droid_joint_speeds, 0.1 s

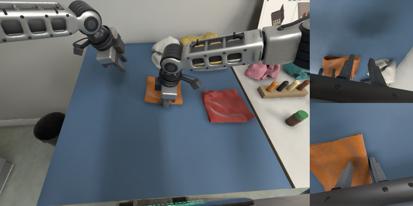R joints 82 24 -108 91 77 -66 -11, 453 -79 75, 9 3 -100, -99 13 -8, 38. L joints 91 27 -106 81 91 -52 -43, 559 71 170, 26 -28 -92, 95 -10 30, 33. Torso joints 443. Base. Head -5 55. Camera 112 -6 545, 57 -5 -82, -9 -100 0

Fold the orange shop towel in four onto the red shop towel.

[0.00, -0.03, 0.00, -0.09, 0.06, 0.01, -0.08, 0.71, 0.00, 0.00, 0.00, 0.01, 0.00, 0.00, 0.01, 0.70, 0.000, 0.000, 0.000, 0.00, 0.00, 0.00]
